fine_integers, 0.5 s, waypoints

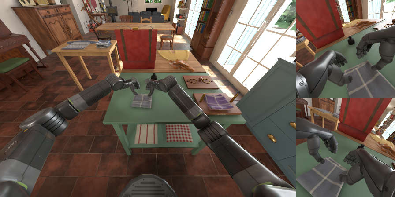R 649 -2 63, 10 36 -93, 98 13 16, 46, tips 15 16 124, 21 77 125, 4 77 125, -13 78 121, -28 80 110. L 662 77 64, 9 -36 -93, -98 14 -15, 45, tips 15 -17 125, 21 -77 125, 4 -77 125, -13 -78 121, -28 -80 109. Base. Head 0 40. Camera 124 1 528, 70 0 -71, 0 -100 0
64916,-240,6341,-19064,-22289,-5206,4569,1505,1615,12427,2133,7660,12527,380,7708,12501,-1265,7777,12136,-2763,7981,10959,66160,7717,6377,18944,-22364,5129,4547,1477,-1654,12455,2078,-7735,12530,379,-7668,12523,-1252,-7755,12149,-2778,-7959,10912,0,0,0,-15,6994

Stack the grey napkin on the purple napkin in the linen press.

62702,334,6673,-19273,-24435,-9470,4548,1519,1623,12429,2130,7665,12524,381,7714,12497,-1262,7781,12132,-2797,7930,10957,63612,8316,6664,19189,-24557,9314,4590,1473,-1636,12416,2089,-7721,12543,376,-7672,12519,-1249,-7759,12145,-2753,-7901,10935,-8,-49,-2,-8,6989
